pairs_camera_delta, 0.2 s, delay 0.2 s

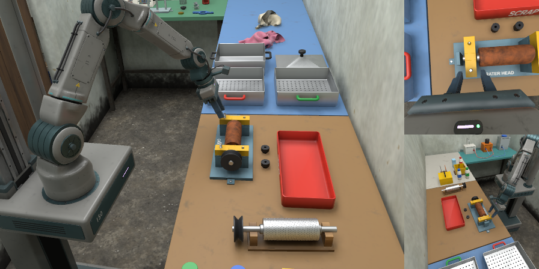R 68 -85 1362, 44 77 47, -10 56 -83, 42. Camera 1647, -5 -83 -55

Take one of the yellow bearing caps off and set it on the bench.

position x=+1 y=+27 z=+19 rotation rx=+0.1 ry=+1.7 rz=-0.4
